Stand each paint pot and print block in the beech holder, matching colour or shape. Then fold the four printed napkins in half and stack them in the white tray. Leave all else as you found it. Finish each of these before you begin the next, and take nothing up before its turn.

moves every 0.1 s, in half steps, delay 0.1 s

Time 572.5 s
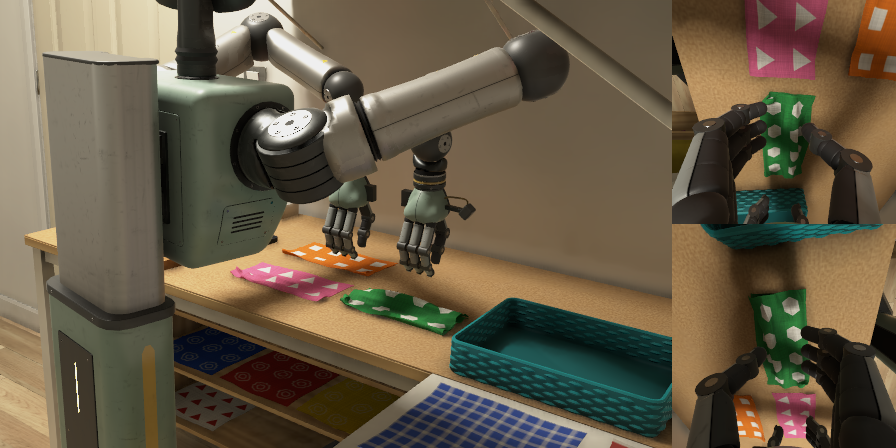C516 R546617590505600505439507421039t500471645i523528646m500528647r477528647e570521522 L513618616504600506561493579040t500530645i523472647m500472647r477472647e461519659

hold
hold
R497508496 L497508496
R499518492498500500500 L499518492498500500500
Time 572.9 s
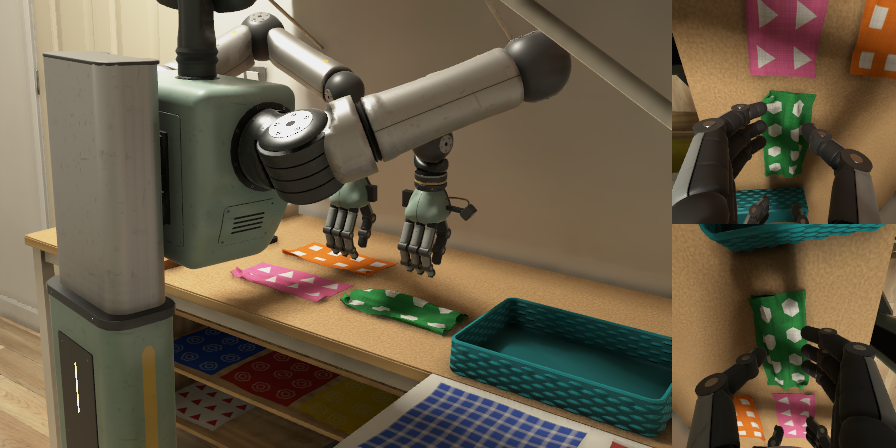C516 R547617590505600506439507421039t500471645i523528646m500528647r477528647e570521522 L513618615504600506561493579040t500530645i523472647m500472647r477472647e461519659

R500530488498498502500 L500530488498498502500
R500536488498498502500 L500536486498498502500
R500540486496498503500 L499540482496498503500
R502538486 L499538482
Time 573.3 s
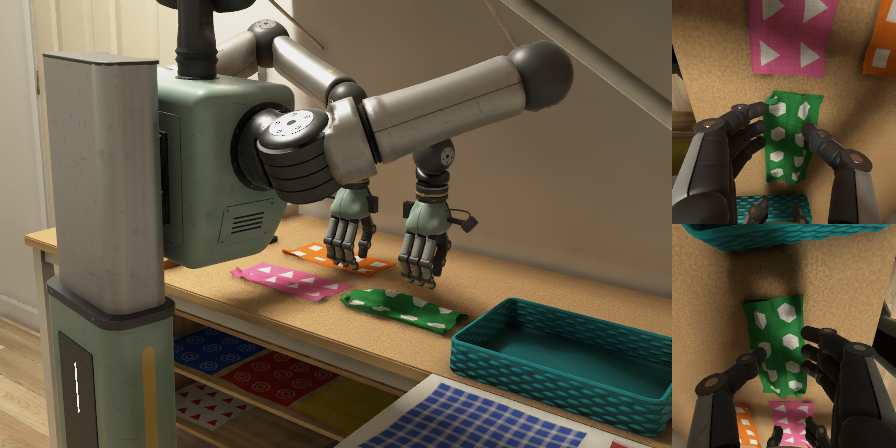C516 R547623588503600504440505420039t500471645i523528646m500528647r477528647e571525522 L514625613503600505560495580040t500530645i523472647m500472647r477472647e465524658

R502540484498498500500 L500538484496498501500
R500538484498498502500 L500538484
R500536488496498503500 L500536486498498502500
R500532488 L500532486
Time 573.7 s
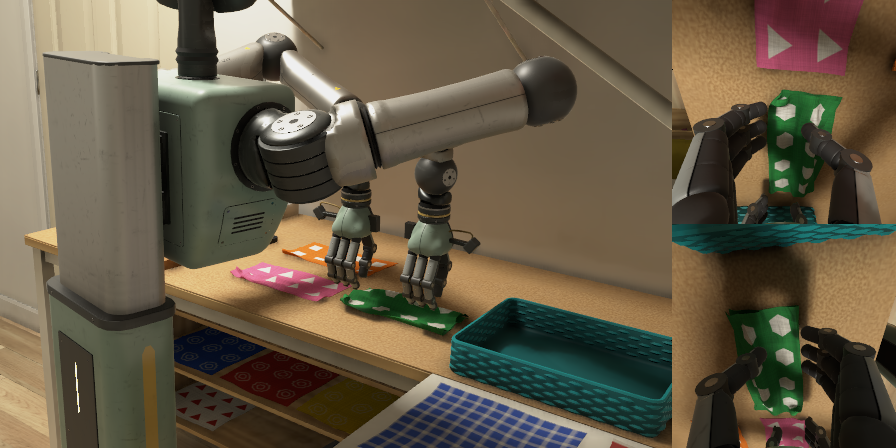C516 R548632585502600502441503419039t500471645i523528646m500528647r477528647e573530521 L514633609502600502559497581040t500530645i523472647m500472647r477472647e469530657

R499524490498498500500 L499524490498500500500
R497514492e501504504 L497514492498500500500
L497506496
R498500500
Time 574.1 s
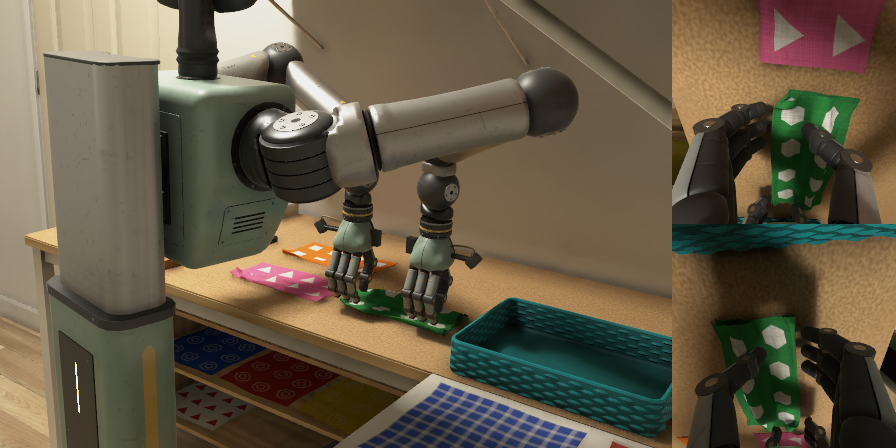C516 R548638582501600500442501419039t500471645i523528646m500528647r477528647e573533522 L514639607500600501558499581040t500530645i523472647m500472647r477472647e471535656

hold
R498498500
hold
hold
R498502500 L496502501
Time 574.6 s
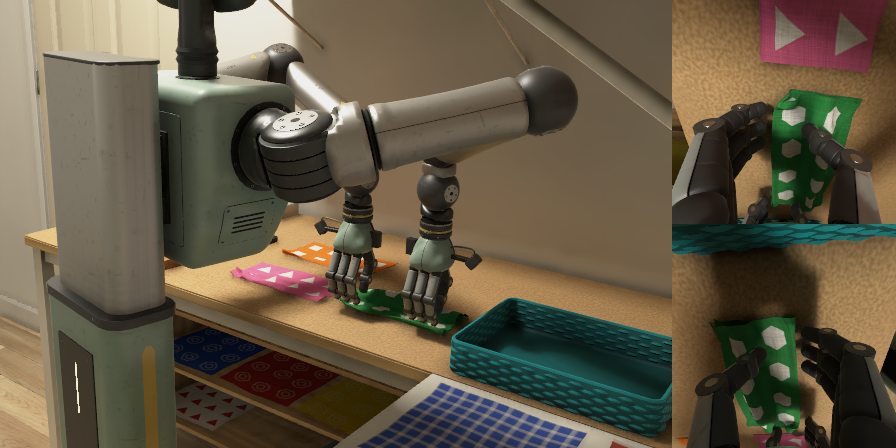C516 R548638583501600501442501419039t500471645i523528646m500528647r477528647e573533522 L514639607500600501558499581040t500530645i523472647m500472647r477472647e472535656

R498508500 L498506500
R498512500 L498512500498500500500
R500514502 L498516500
R498514502502500500500 L498516500
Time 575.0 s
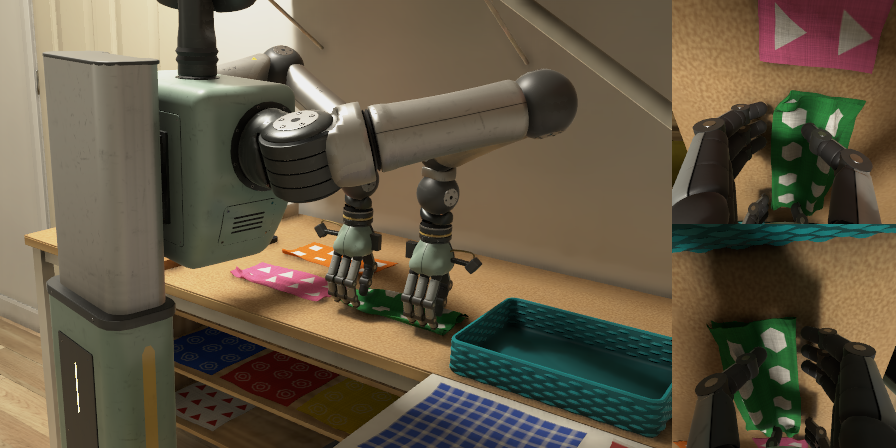C516 R548641583501600501442501419039t500471645i523528646m500528647r477528647e574534523 L514642607500600500558500581040t500530645i523472647m500472647r477472647e472536656

R498514500 L498512498
R498510498 L496508499
R498504500 L496506501
hold
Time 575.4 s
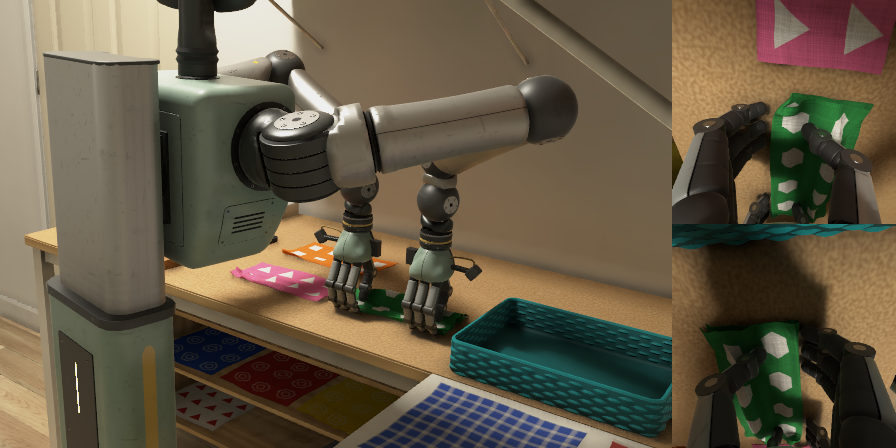C516 R549644583501600502442502419039t500471645i523528646m500528647r477528647e574536523 L514644607500600500558500581040t500530645i523472647m500472647r477472647e472538656

hold
R498500498
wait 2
R496500501500500498500
R496500501502500498500
L498500500502500498500
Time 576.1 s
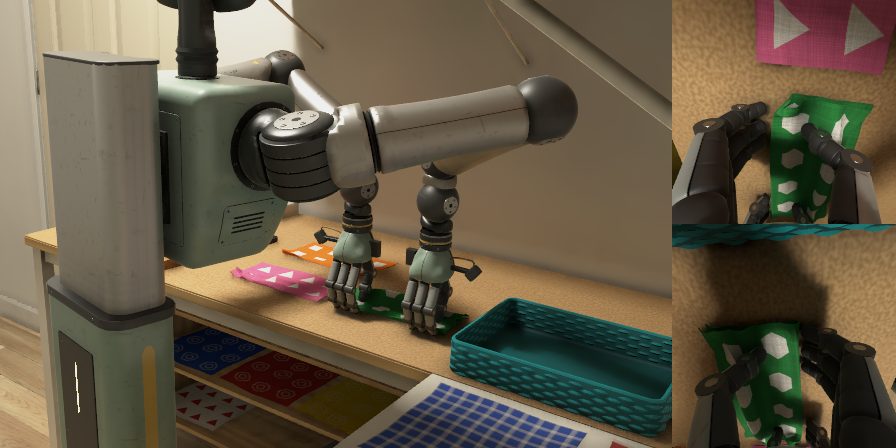C516 R549644583501600502442502419039t500470645i523528646m500527647r477527647e574536523 L514644607500600500558500581040t500529645i523472647m500472647r477472647e472538656

R498500500502500498500
hold
Rr500501500 L498500500
Rm500501500
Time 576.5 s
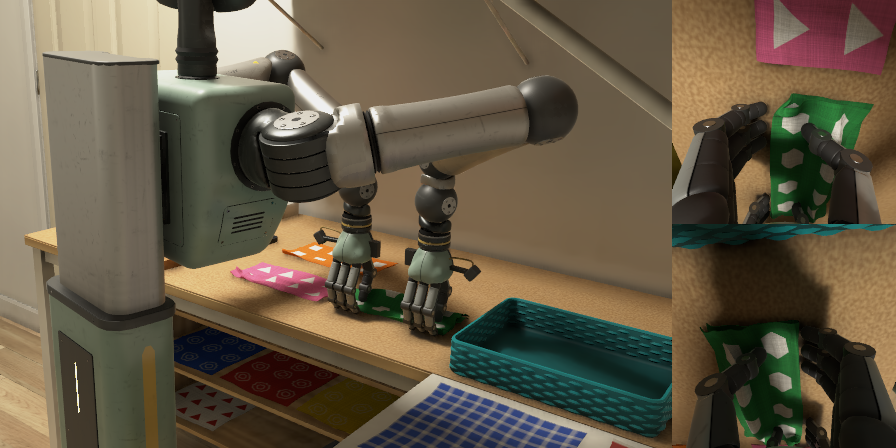C516 R548644583502600503442504419039t500470645i523528646m500528647r477528646e574536523 L514645607501600501559498581040t500529645i523472647m500472647r477472647e472538656

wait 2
R500500502t500503500i500497500m500497500r500497500 L500500502t500496500i500504500m500503500r500504500
R501500504t500507500i500493500m500493500r500493500 L501500504t500493500i500507500m500507500r500508500
R503500506t500510500i500490500m500490500r500490500 L501500506t500490500i500510500m500510500r500511500
R503500508500500500500t500502500i500499500m500499500r500499500 L503500506t500495500i500505500m500505500r500506500e500492498
R503500508t500507498i500497499m500497499r500496499 L503500506t500494500i500505500m500505500r500506500e501494496
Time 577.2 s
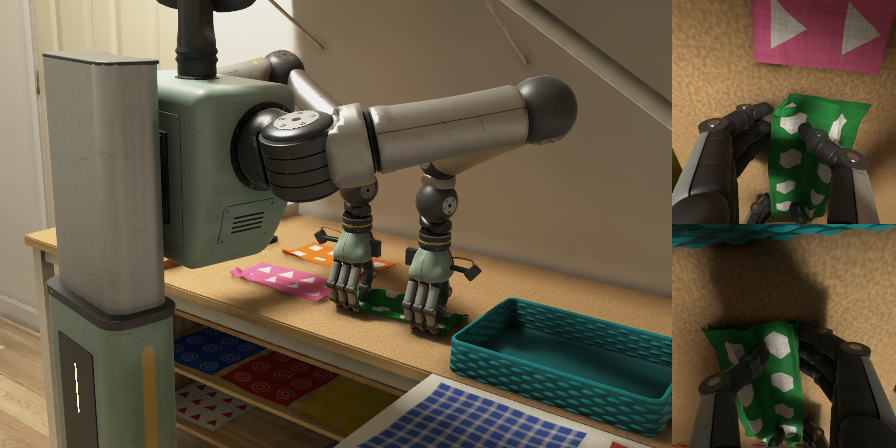C516 R549644583502600503442503419029t500476645i523522646m500522646r477523646e574536523 L515644608501600501558498581029t500524645i523478647m500478647r477478647e472538656

R503500506t500512496i500495498m500495498r500493498 L501500504t500496499i500502499m500502499r500502499
R503500506500500500500t500513496i500493498m500493498r500492498 L501500506t500492498i500505499m500504499r500505499
R501498506 L501500504t500488496i500507498m500506498r500507498
Ri500496500m500496500r500496500 L500500502t500489496m500506499r500507498
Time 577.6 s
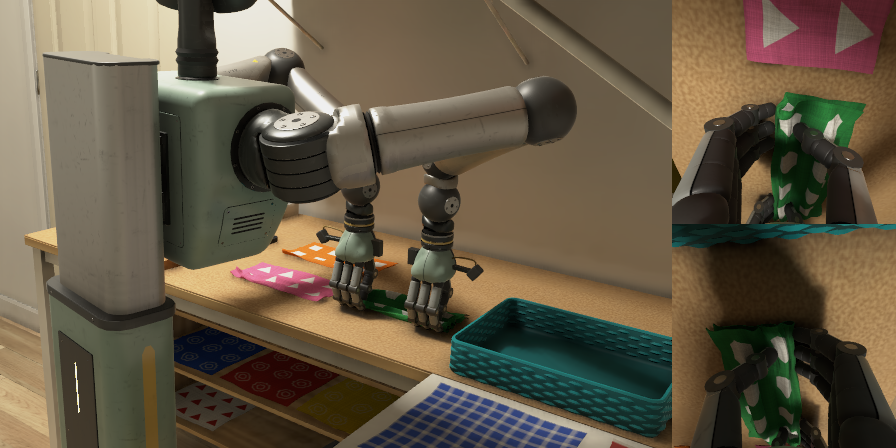C516 R550644585502600502442503419014t500486642i523517645m500518645r477518645e574537524 L516645609501600501558498581018t500519644i523483646m500482646r477483646e472537656

R498498500t500504499i500496500m500496500r500496500 Li500505499m500505499
Lt500498500i500502500m500502500r500502500
Ri500497500m500497500r500497500 Lt500502502i500500501m500500501r500500501
Rt500500501i500499500m500499500r500499500 Lt500503502
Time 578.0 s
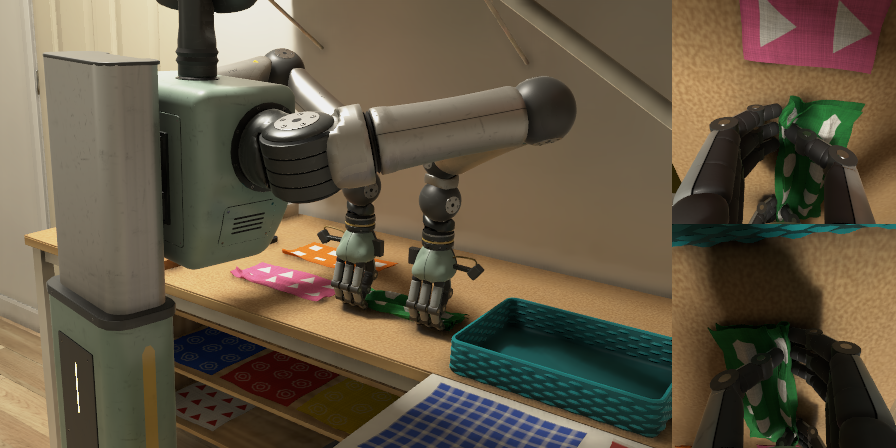C516 R550644585502600502442503419004t500492640i523512645m500513645r477513645e574536524 L516645609501600501559498581005t500510642i523489645m500487645r477489645e472537656

Rt500497502i500500501m500500501r500500501
Rt500496503i500501501m500501501r500501501 Lt500502501
Rt500496502i500501501m500501501r500501501 Lt500502501
Rt500497502 Lt500502501
Lt500502501
Rt500498501 Lt500502501m500499500r500499500
hold
Rt500502500i500499500m500498500r500499500 Lt500498500i500501500m500502500r500501500
R498500502t500507498i500496499m500496499r500496499 L498500502t500494498i500504499m500504499r500504499
Rt500510496i500495498m500495498r500495498 Lt500490496i500506498m500506498r500506498
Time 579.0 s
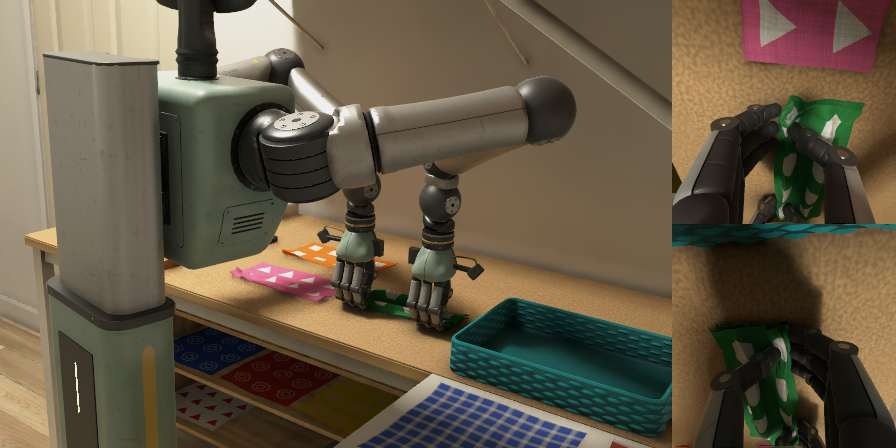C516 R550644585502600502442503419008t500488644i523513646m500513646r477513646e574536524 L516645609501600501559498581008t500513644i523488646m500487646r477488646e472537656

R498500502i500495498m500495498r500495498 L498500502t500491496m500505498r500506498
Rt500507497i500496499m500495499r500496499 Lt500492497i500504499m500505499
R498498500 Lt500493497m500506498
hold
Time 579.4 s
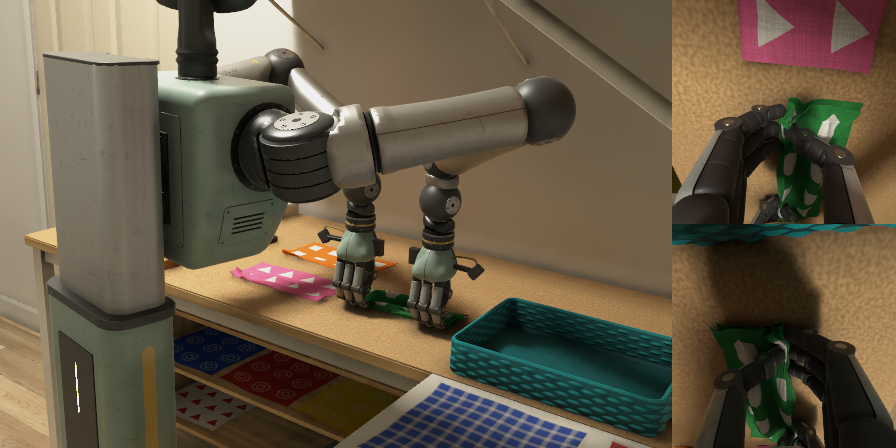C516 R550644586502600502442503419001t500493642i523508644m500511646r477509645e574537524 L516645610501600501559498581003t500508643i523494644m500488646r477492645e472537656

Rt500506498i500498500r500498500 Lt500493497i500502500m500507498r500504499
hold
Rm500494498r500497499
Rt500507497i500498499m500493498
hold
Lm500507498
Ri500498500 Lt500492497
hold
R500496500 L498496502
R500490502r500497499 L501490504i500502499m500508497r500504499
R501482504 L501484504
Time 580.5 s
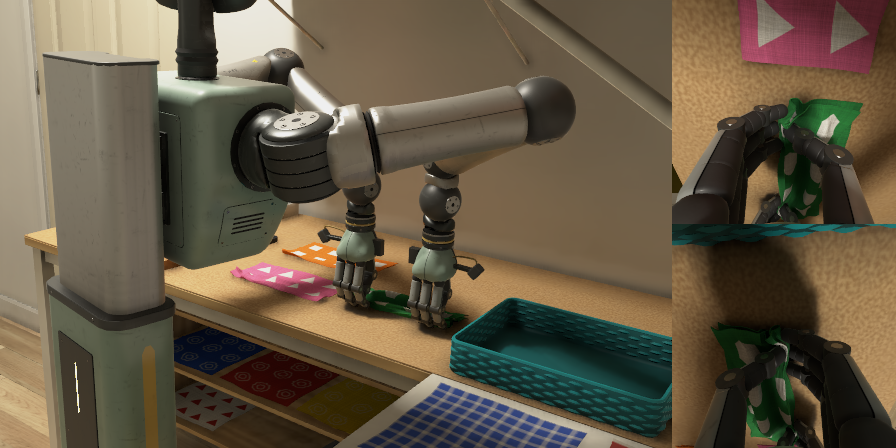C516 R550644586502600502442503419001t500493642i523505645m500512646r477507645e574536524 L516644610501600501559498581002t500508643i523495645m500488647r477493645e472537656

R501476506t500507497 L501478504
R503472506m500492498 L501474506t500492496
R503472506 L501474506
R503476506 L501476506
